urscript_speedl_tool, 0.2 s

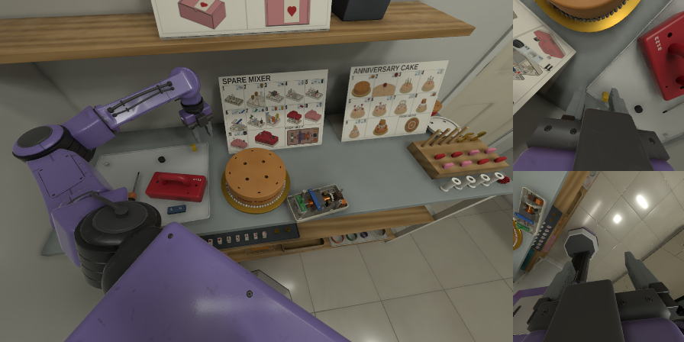R 424 250 13, 0 100 0, 86 0 -52, 94. L -201 498 511, 1 100 1, -76 1 -65, 42. Base. Head 31 55. Camera 625, 0 82 57, 100 0 0

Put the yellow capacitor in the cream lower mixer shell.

speedl(in_tool([0.000, 0.000, 0.000, 0.00, 0.00, 0.00]), a=5) # right
rq_move(0) # right
speedl(in_tool([-0.185, 0.096, 0.052, -0.01, 0.00, 0.47]), a=5) # left
rq_move(140) # left
set_base([0.000, 0.000, 0.00])
set_head([0.00, 0.00])
